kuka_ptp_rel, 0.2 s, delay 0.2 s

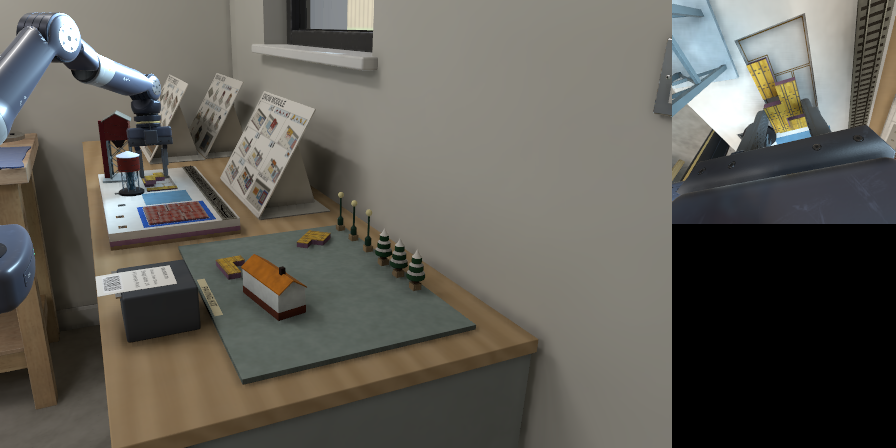R joints -50 62 46 -6 79 142, 458 441 73, 0 -16 -99, 100 -1 0, 51. Torso joints 512. Base. Camera 303 -1121 452, 39 86 -33, 91 -40 1

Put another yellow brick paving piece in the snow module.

PTP_REL {A1 -0.02, A2 0.33, A3 0.07, A4 -0.01, A5 -0.40, A6 0.06}
GRIP(44.6)
